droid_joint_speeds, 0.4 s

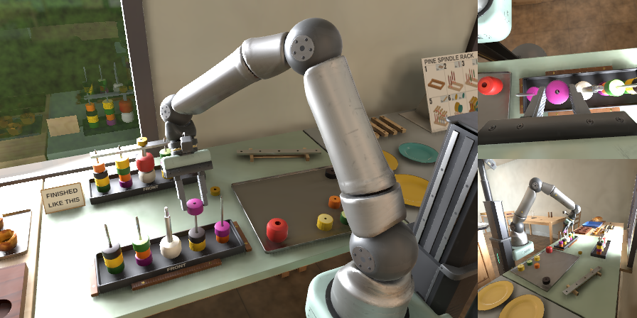R joints 78 30 25 101 6 77 35, 308 -328 152, 0 50 -86, 100 0 0, 39. Torso joints 470. Base. Camera 467 358 718, -31 -79 -53, -93 36 1

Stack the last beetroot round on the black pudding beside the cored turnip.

[-0.05, 0.19, -0.07, 0.09, -0.04, -0.27, -0.04, 0.67, 0.000, 0.000, 0.000, 0.000]
